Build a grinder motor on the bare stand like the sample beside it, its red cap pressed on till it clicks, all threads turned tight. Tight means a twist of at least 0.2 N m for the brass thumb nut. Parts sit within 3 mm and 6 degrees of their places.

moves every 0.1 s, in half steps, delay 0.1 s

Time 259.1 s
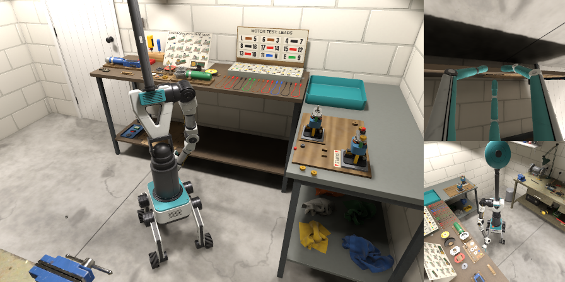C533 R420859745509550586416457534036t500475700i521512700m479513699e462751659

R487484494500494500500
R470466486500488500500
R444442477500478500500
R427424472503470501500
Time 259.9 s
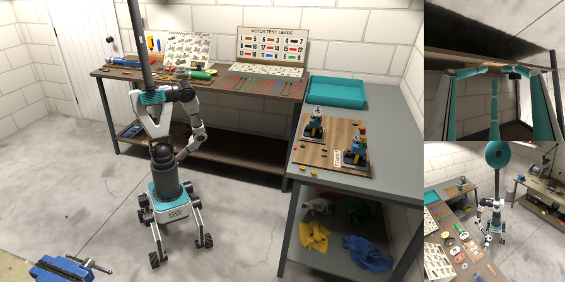C533 R399840737486550585410457511036t500475700i521512700m479513699e478748661

R409408466503462501500
R409408466503462501500
R409408466501464502500
R407408467501464502500e517480534
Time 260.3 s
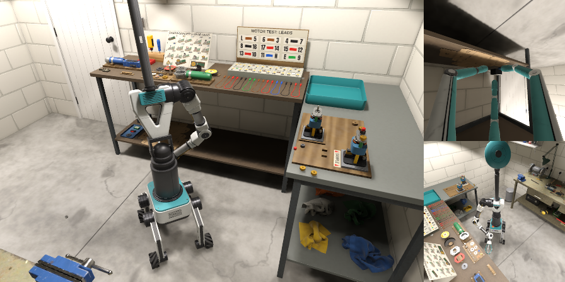C533 R383825731468549581410456491036t500475700i521512700m479513699e484745666

R407408467501464502500e511480538
R408408469503462501500e506478542
R408408469503462501500e503480541
R407410467501462502500e497480543
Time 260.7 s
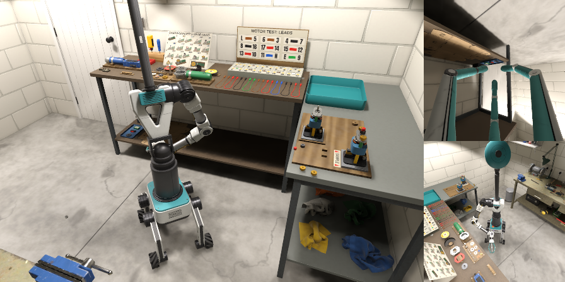C533 R368812726453549573414456474036t500475700i521512700m479513699e485742671

R407410467501464502500e489478545
R407408467501464502500e484476549
R407408470501464502500e477474553
R405408469500462500500e473472558
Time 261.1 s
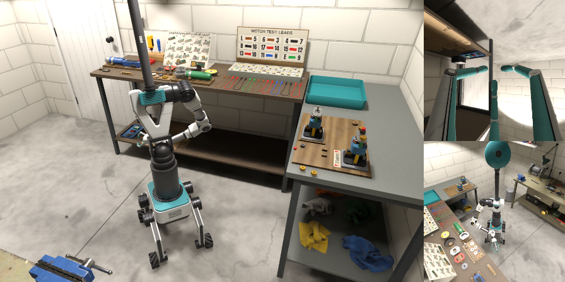C533 R349794719436548560423456454036t500475700i521512700m479513699e482738680

R407408470500462500500e467468562
R405408469501462502500e462464566
R407408470501464502500
R408412469501464502500
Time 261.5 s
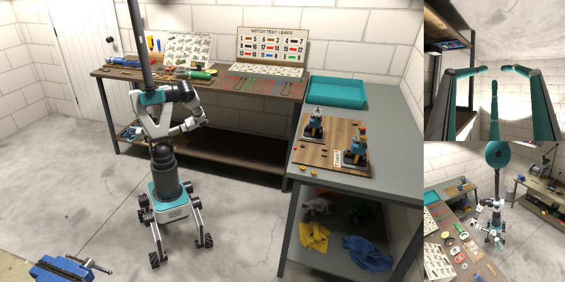C533 R332779713424547545435456438036t500475700i521512700m479513699e475732691

R421424475500470500500
R439442480500476500500
R464466488500486500500
R484484494
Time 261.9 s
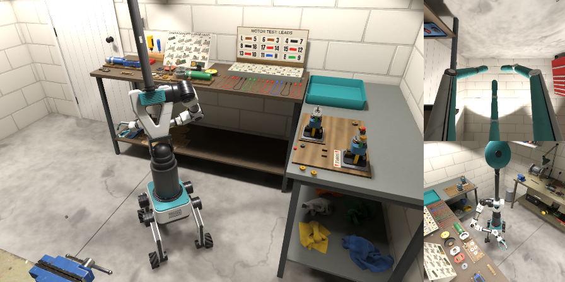C533 R321768709418547533445456429036t500475700i521512700m479513699e468727699

hold
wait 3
R500492500
R500484500e503492491
R500472500e506486480
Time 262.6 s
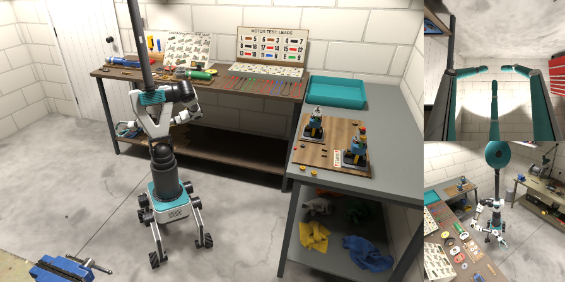C533 R320768708418547533446456428036t500475700i521512700m479513699e468726699

R499464498503500501500e506478470
R499456498e506470470
R497450499e505460471
R499440498e504452473
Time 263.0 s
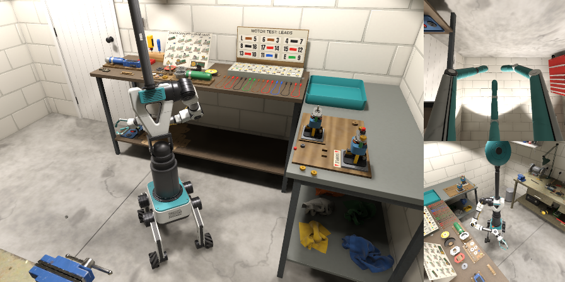C533 R320761709418546533446456428036t500475700i521512700m479513699e469721694

R499432498e504446476
R501436497e505446478
R500442500e503446479
R499446498e503446479
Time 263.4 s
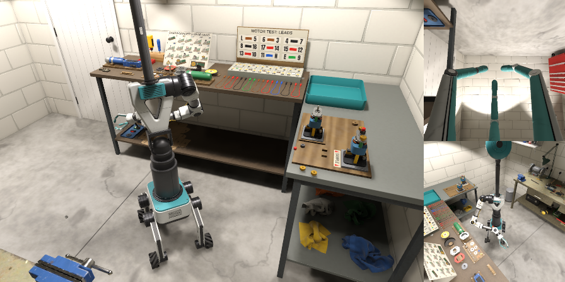C533 R320750709418546533446456428036t500475700i521512700m479513699e469712690

R499446498e501444480
R499444498e502442482
R501444497e502442482
R499444498e501442483
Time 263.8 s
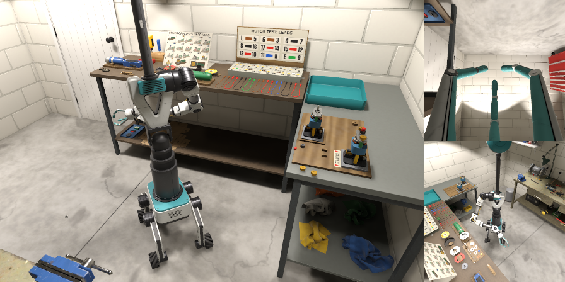C533 R320741709418546533446456428036t500475700i521512700m479513699e470702687

R499446498e501444483
R498446497e502444484
R499446498e502444484
R501444497e501444487
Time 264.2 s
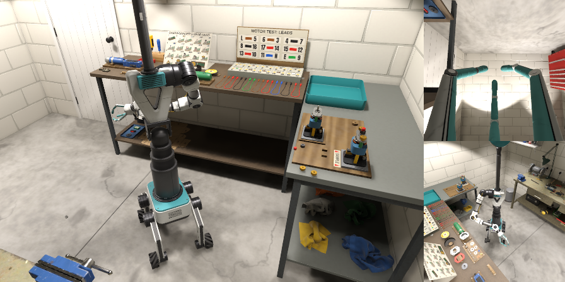C533 R320732709418546533446456428036t500475700i521512700m479513699e470693684

R501446497e501446487
R499448498e501446487
R499450498e501446487
R499448498e501446487
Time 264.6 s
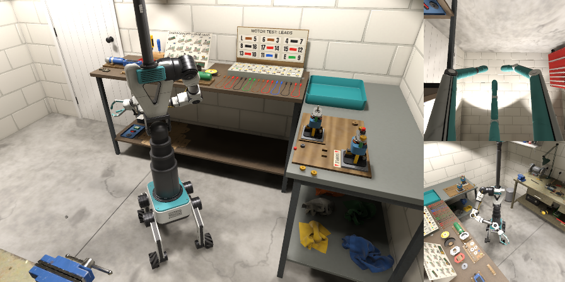C533 R320723709418546533446456428036t500475700i521512700m479513699e470684682

R501448497e501446487
R499446498e501446490
R501448497e501448490
R498450497e501450490
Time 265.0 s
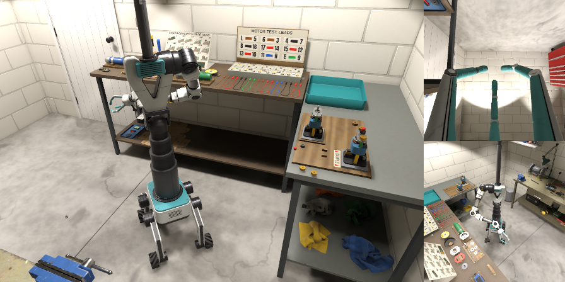C533 R320714709418546533446456428036t500475700i521512700m479513699e470675680

R499450496e501450490
R498448497e499448491
R499446498499500498500e502448492
R499448498e500448493
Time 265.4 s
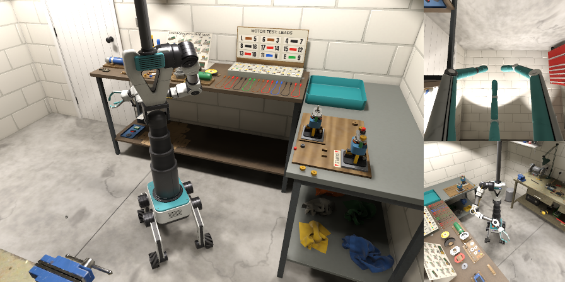C533 R320706709418546533446456428036t500475700i521512700m479513699e469666678

R499450498e502450492
R499450496e502450492
R499446496e502450492
R501446497e502450492
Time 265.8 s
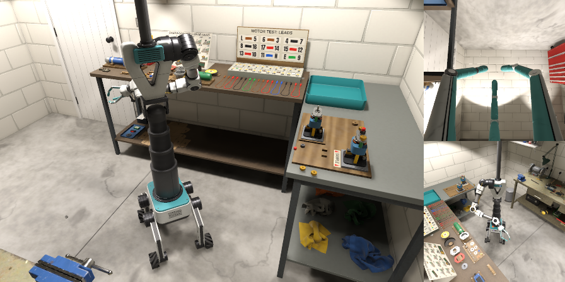C533 R320697708418547533446456428036t500475700i521512700m479513699e469658677

R499446498e502450492
R499448498e502452492
R499450498e501454490
R499456498500500500500e501458487
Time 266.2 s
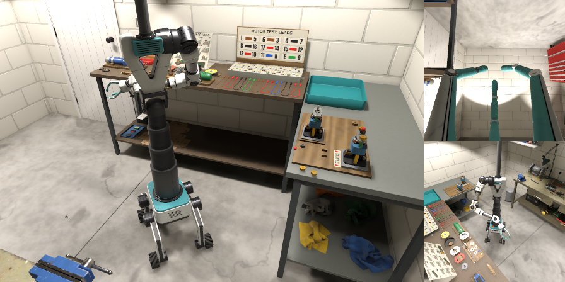C533 R320688708418547533446456428036t500475700i521512700m479513699e469649675

R499466498e501464487
R499474498e500476488
Re502490492
hold
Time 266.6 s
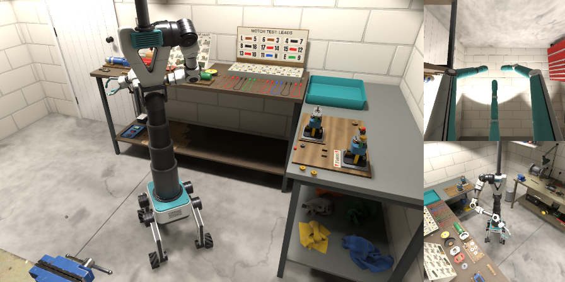C533 R320683709418547533446456428036t500475700i521512700m479513699e469645673

hold
hold
hold
R513484506499504498500
R531470515496510498500
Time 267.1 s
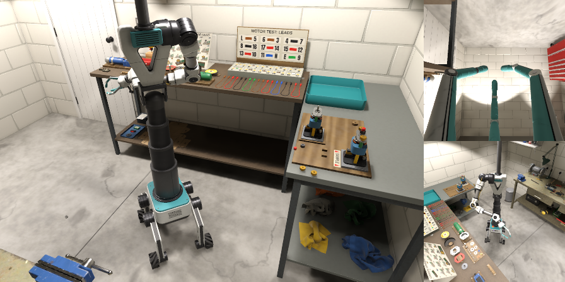C533 R320683709418547533446456428036t500475700i521512700m479513699e469645673

R557450529492520495500
R578434540491526494500
R588422547490530492500
R594420549490530492500
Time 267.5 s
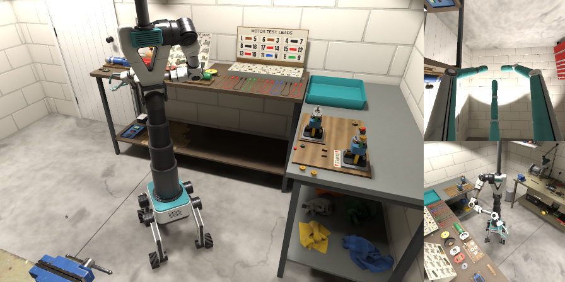C533 R330675715423551540437455437036t500475700i521512700m479513699e477641676

R592420550490532492500
R593420551490532492500
R593420551489532490500
R592420550489532490500
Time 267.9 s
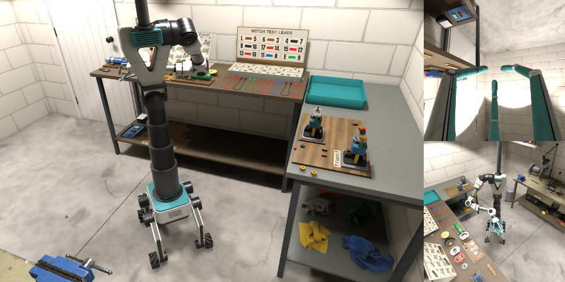C533 R347662724434556550425454452036t500475700i521512700m479513699e485635680

R592420550489532490500e534450530
R592420550490532492500e534448530
R592418553490532492500
R592418553488532493500
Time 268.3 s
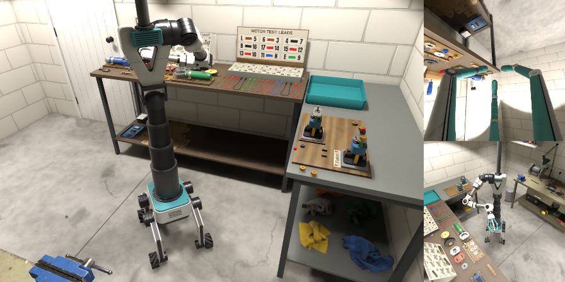C533 R364649734447563557416455470036t500475700i521512700m479513699e490627685

R592420553487532492500
R590420551489532490500
R592420553489532490500
R592420553489532490500
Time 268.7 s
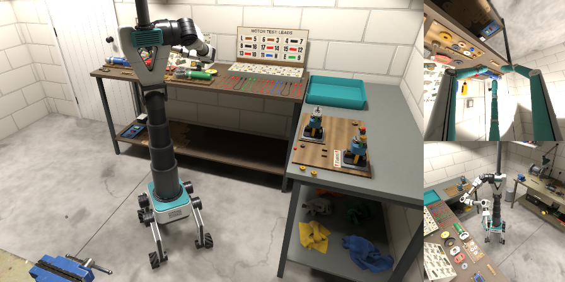C533 R381636744461569561410458489036t500475700i521512700m479513699e493618690

R592420553489532490500
R592418553489532490500
R592418553490532492500
R592418553490532492500
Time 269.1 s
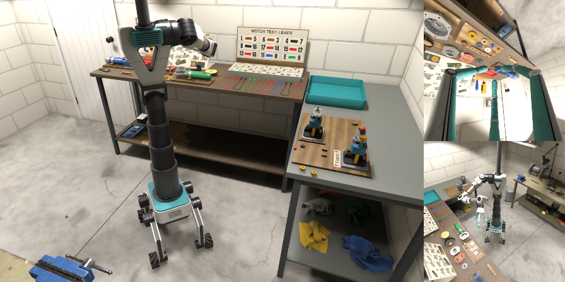C533 R398624754476575562408463509036t500475700i521512700m479513699e495609694

R593420554490532492500
R589422552490530492500e516428521
R574434545490526492500e524420518
R557448532494520494500e523424514
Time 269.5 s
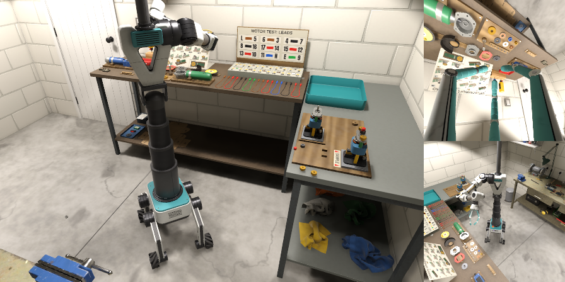C533 R414611764490579560410468528036t500475700i521512700m479513699e497598698

R534468516495512496500e520450506
R515484505499506498500e513476501
Re504496499
hold
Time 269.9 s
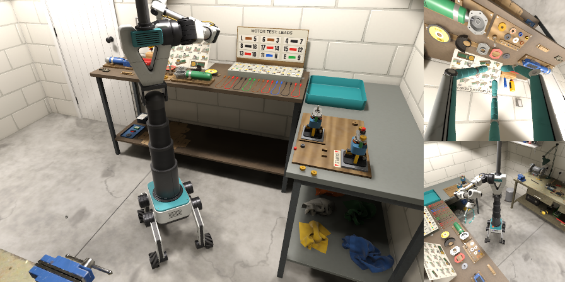C533 R421606767496581559411470535036t500475700i521512700m479513699e499592699

R496496498
hold
R498496497 B501500499
B502499495
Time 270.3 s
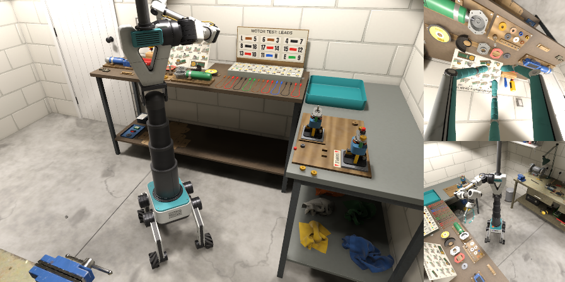C533 R421606767496581559411470535036t500475700i521512700m479513699e498592699

B503497489
B505495483
B507494478
B508492472
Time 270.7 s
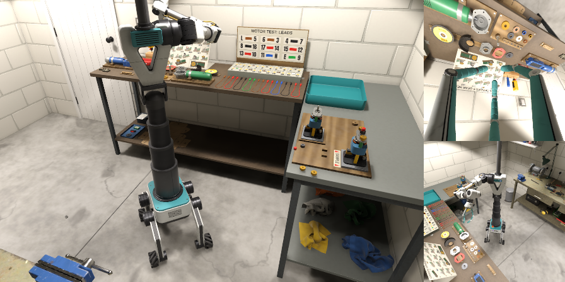C533 R428606769499581559412470538036t500475700i521512700m479513699e504592698

B510491466
B512489460
B513488455
B514486450
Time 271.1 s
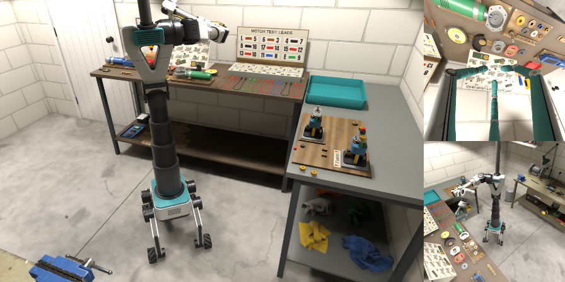C533 R449606773504581559417470547036t500475700i521512700m479513699e519592693

B515485445
B517483440
B518482436
B520481432
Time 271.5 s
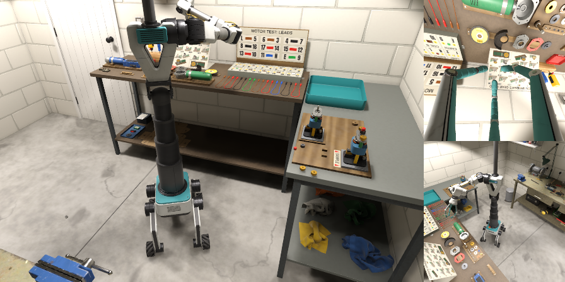C533 R483606774514581557426470560036t500475700i521512700m479513699e540592684

B520480428
B521479424
B522478421
B523477419
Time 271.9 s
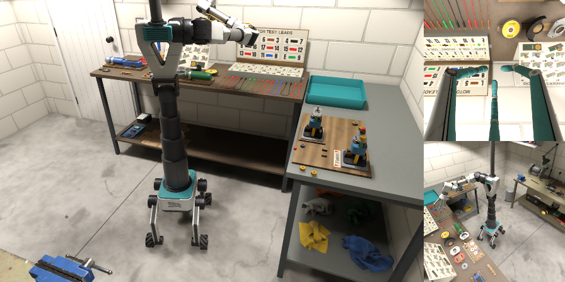C533 R520606770524581554438470573036t500475700i521512700m479513699e557592672

B523477417
B523476414
B524475412
B525475411
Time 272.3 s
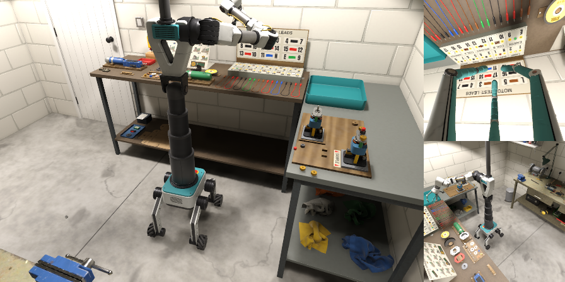C533 R573606750538581545460470587036t500475700i521512700m479513699e585592643

B525475411
B525475410
B525474410
B525474410
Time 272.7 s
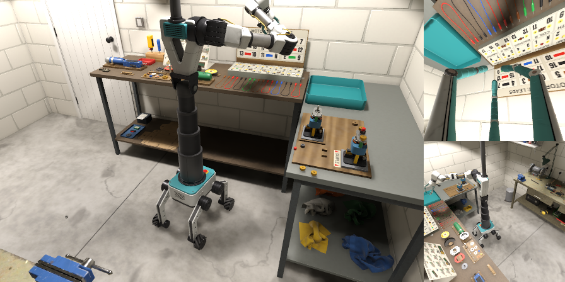C533 R617606719548581534484470594036t500475700i521512700m479513699e601592612

B524475411
B524475413
B524476414
B523476416
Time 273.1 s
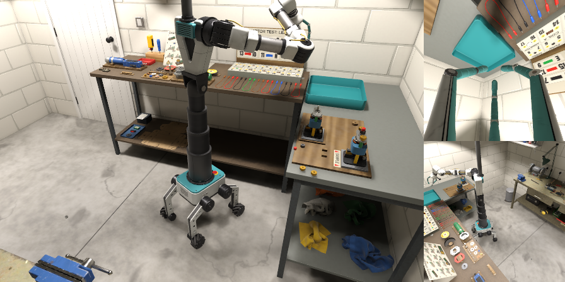C533 R651606678555581521508470595036t500475700i521512700m479513699e608592579

B522477418
B522478421
B522479423
B521480427
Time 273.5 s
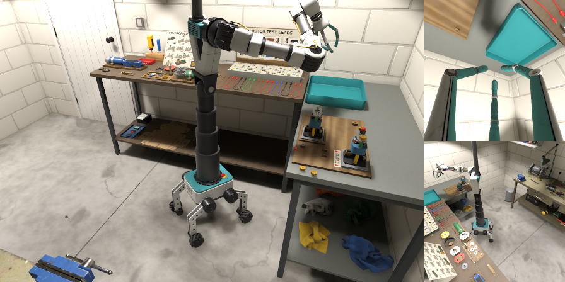C533 R672606633558581507530470591036t500475700i521512700m479513699e607592548

B519481431
B518482435
B517483439
B516484443
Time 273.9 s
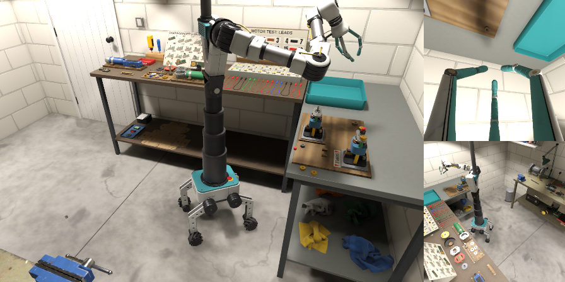C533 R680606594559581495547470583036t500475700i521512700m479513699e601592524

B515486448
B514487453
B512489459
B510490464
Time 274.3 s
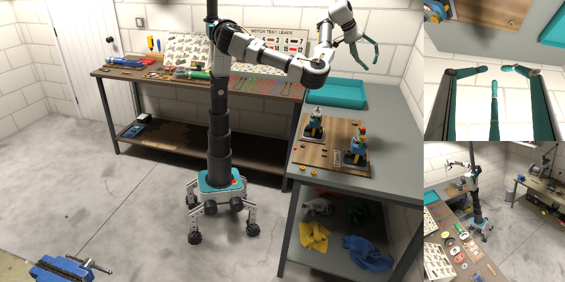C533 R682606566558581488558470576036t500475700i521512700m479513699e595592510

B509492469
B507494475
B505495481
B504497487
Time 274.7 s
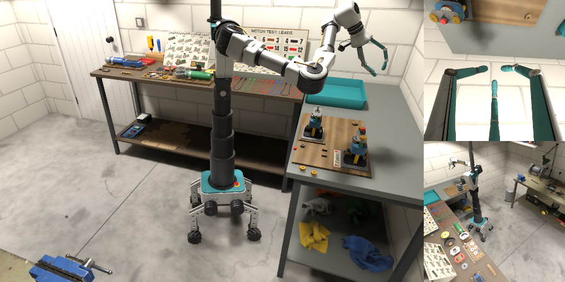C533 R681606546556581482565470570036t500475700i521512700m479513699e588592498

B502498493
hold
hold
hold
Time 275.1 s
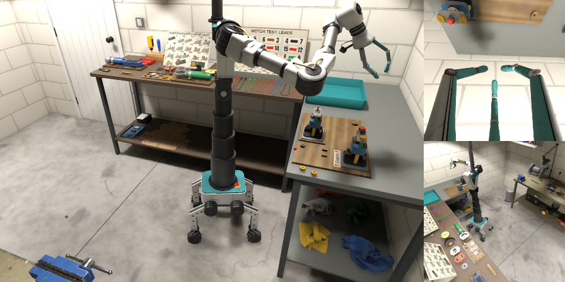C533 R680606542556581481566470569036t500475700i521512700m479513699e588592497

hold
hold
R524498504498488501500
R554496506498474501500
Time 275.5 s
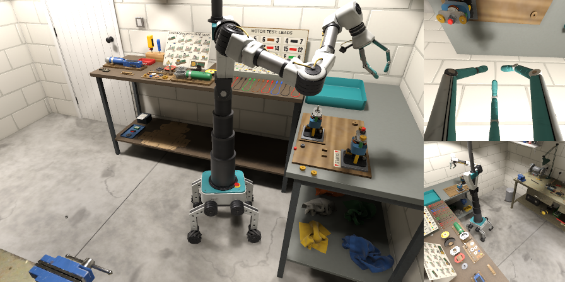C533 R681606542556581481566470569036t500475700i521512700m479513699e588592497

R598496508496456501500
R628498510493442500500
R648498511490432495500
R654500512489430490500
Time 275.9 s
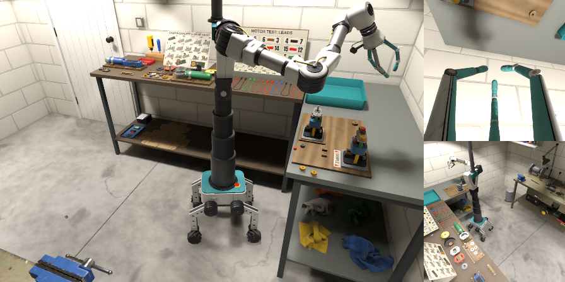C533 R698606544558581493547473584036t500475700i521512700m479513699e592589501

R655510511488430486500
R651522511489432483500
R631534510491442482500
R601534508492454484500
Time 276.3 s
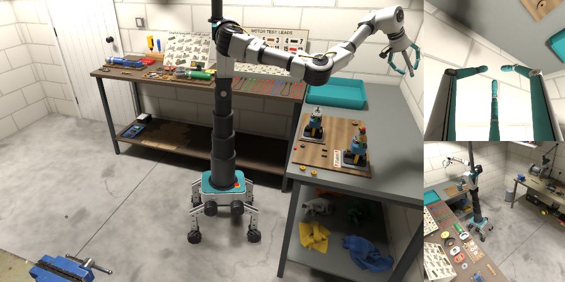C533 R724609547561578513508477597036t500475700i521512700m479513699e600586511

R558524505494472487500
R524510504
hold
R498498504
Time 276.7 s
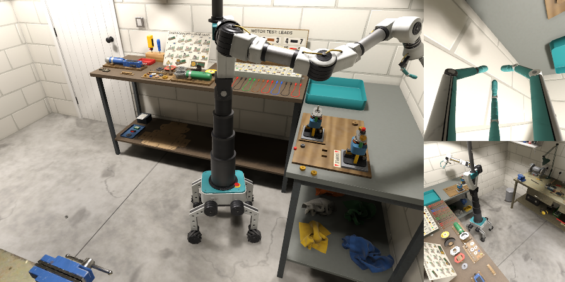C533 R735613548563574521490480598036t500475700i521512700m479513699e602586515

hold
hold
R474498500501496502500
R447496496499492503500
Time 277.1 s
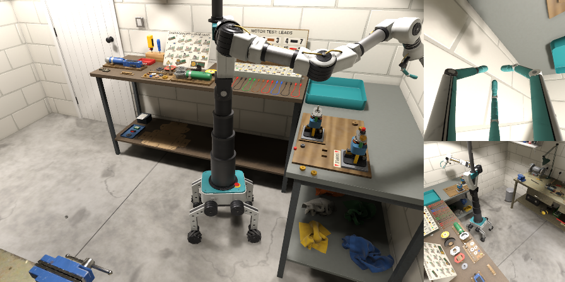C533 R735613549564574521490480598036t500475700i521512700m479513699e602586515

R407496489501486504500e449514421
R378494484502480506500
R359496482503478508500
R353498484504476509500
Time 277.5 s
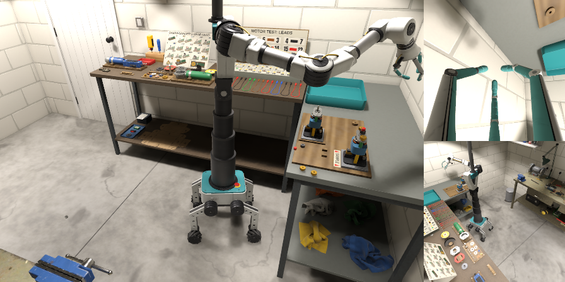C533 R720613547560576527483480596036t500475700i522512700m479513699e591589500

R351508485504474509500
R351524485503474508500
R351554485503474508500
R351584485504474507500
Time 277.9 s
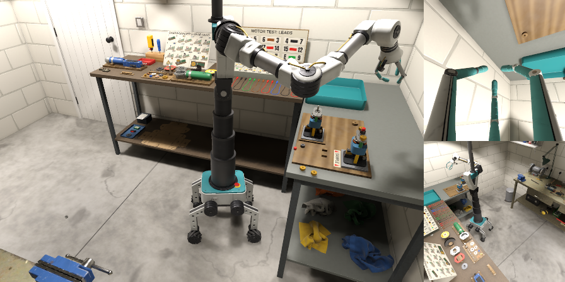C533 R695615544553577535470478593036t500475700i521512700m479513699e574592484

R353606484504472507500e367506424
R352614482506474506500e364492431
R353616484506474506500e364474438
R353616484506474506500
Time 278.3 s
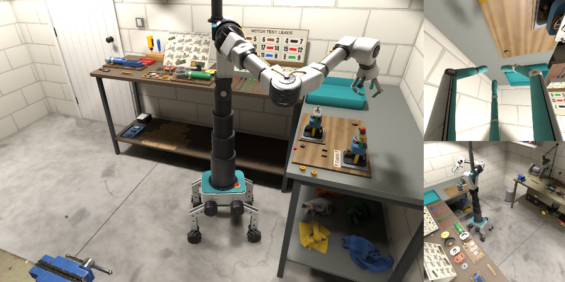C533 R669633541544578545458474587036t500475700i521512700m479513699e551591471

R353616484508474505500
R353616484507474503500
R353616484508476502500
R359610485508476502500
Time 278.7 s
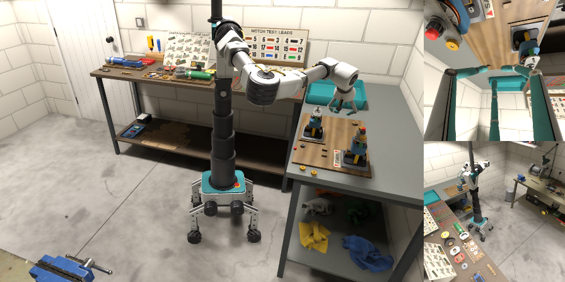C533 R644653538536576554446470578036t500475700i521512700m479513699e532583465

R381590487507480500500
R408566491506484501500
R446538494
hold
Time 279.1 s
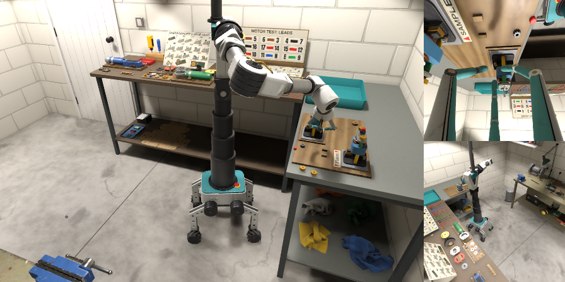C533 R624668535529574561438467571036t500475700i521512700m479513699e524576464

hold
R498498504
R498496504
hold
B500500499
